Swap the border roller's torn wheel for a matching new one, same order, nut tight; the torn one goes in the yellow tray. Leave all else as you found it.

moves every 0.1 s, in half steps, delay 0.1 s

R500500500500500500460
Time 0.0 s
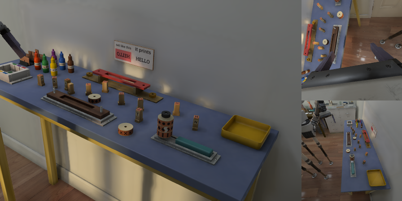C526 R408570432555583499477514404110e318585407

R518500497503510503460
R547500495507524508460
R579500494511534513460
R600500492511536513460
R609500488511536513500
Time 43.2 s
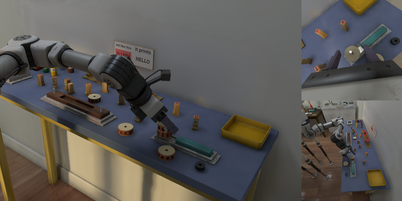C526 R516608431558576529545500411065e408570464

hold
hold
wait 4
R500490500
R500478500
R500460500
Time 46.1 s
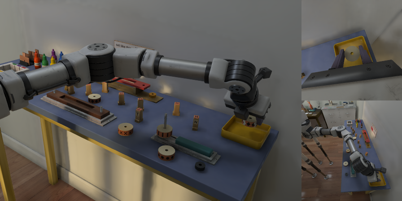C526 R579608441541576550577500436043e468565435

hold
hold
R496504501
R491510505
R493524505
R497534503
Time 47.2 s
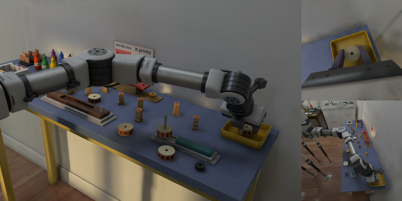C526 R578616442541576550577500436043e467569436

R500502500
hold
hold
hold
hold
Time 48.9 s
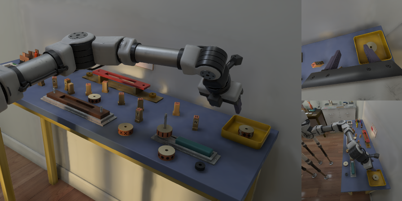C526 R557601449537577553582500443070e451561448

R392494543498488501500
R392496543498488501500
R392498543499490503500
R392500543499490503500
R394500542499490503500
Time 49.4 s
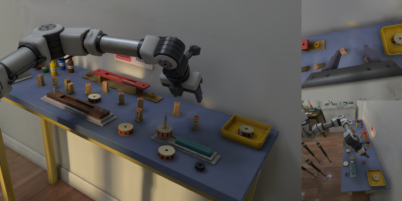C526 R529599460532577555587500450070e427559459

R394500542498490501500
R392500543498488501500
R392502543499488503500
R393504541499490503500
R394506542500490500500
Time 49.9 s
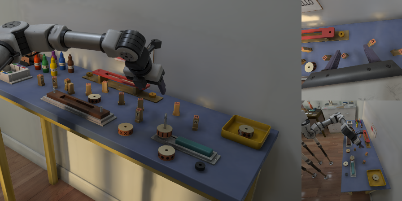C526 R501599471526578557591500459070e400560463

R394506542500490500500
R394506542499490503500
R394508542499490503500
R394512542498488501500
R398516541498488501500
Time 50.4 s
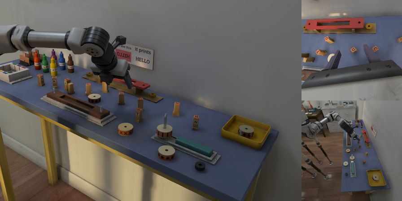C526 R473601482521578559594500467070e372562458

R415524535498490501500
R435528525501490502500
R464520514501494502500
hold
hold
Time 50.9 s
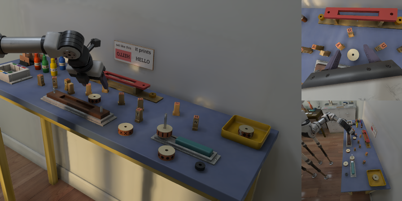C526 R453606489515579560597500475070e355567451

R500500500
hold
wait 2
R499522498
R497542499
R497548499
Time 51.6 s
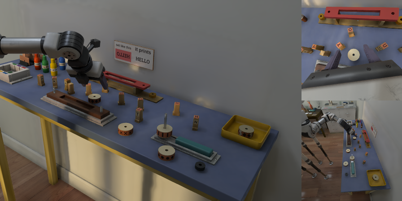C526 R453608489515579560597500475070e355568451

R498538501
R500528500
R500520500
hold
hold
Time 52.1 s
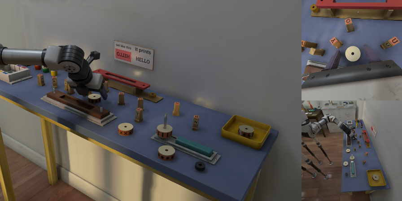C526 R453617489515579560597500475070e354573451

hold
R500500500500500500469
hold
hold
hold
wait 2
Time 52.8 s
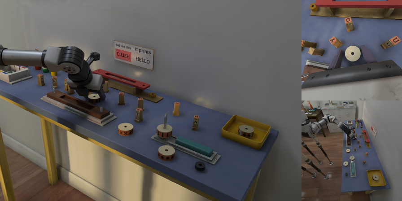C526 R453617489515579560597500475049e354573451

hold
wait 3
R500480500
R502460499500502500500
R508444493500510500500
R518438485500520500500
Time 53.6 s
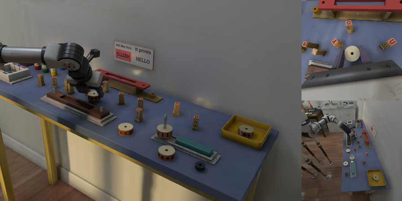C526 R453613489515579560597500475042e354571451

R537434467500526500500
R554434450500526500500
R568442438500526500500
R572452432500526500500
R576462428500526500500
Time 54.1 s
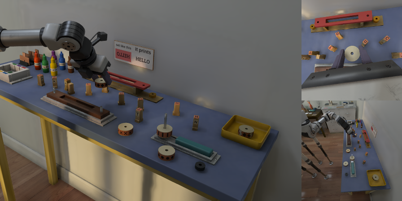C526 R464597479527579555589500455042e359563453

R577468428500526500500
R579474427499528498500
R579478425499528498500
R578482423500526500500
R578486423500526500500
